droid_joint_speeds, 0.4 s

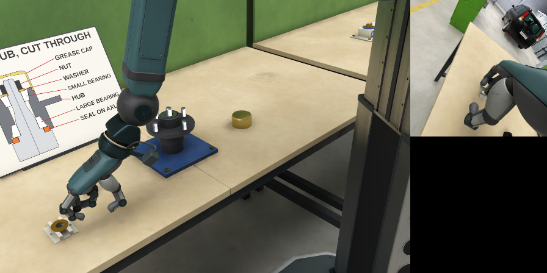R joints -13 87 77 -21 0, 625 149 57, -1 0 -100, 97 23 -1, 28, tips 16 17 107, 16 76 107, 6 44 74. Torso joints 936. Base. Camera 496 824 599, -12 -86 -50, -99 16 -5

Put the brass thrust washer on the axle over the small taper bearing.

[0.17, 0.34, -0.84, 0.48, 0.00, 0.71, 0.000, 0.000, 0.000, 0.000, 0.000, 0.000, 0.000, 0.000, 0.000, 0.000, 0.000, 0.000, 0.000]
